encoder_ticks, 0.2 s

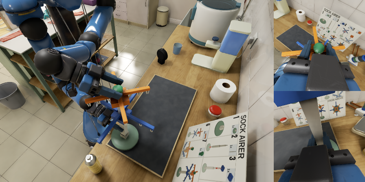R joints -1 2 112 24 -43 -22, 641 -143 1143, 92 29 -27, 30 -95 0, 26. L joints -49 78 40 -63 -109 67, 645 -141 1434, 58 62 -53, 73 -68 0, 53. Torso joints 806. Base. Camera 947 -328 1832, -48 44 -76, 68 73 0
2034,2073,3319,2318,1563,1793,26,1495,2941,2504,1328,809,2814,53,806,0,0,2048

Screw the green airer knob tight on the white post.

2035,2072,3315,2326,1573,1786,14,1497,2954,2474,1330,807,2834,29,805,0,0,2048
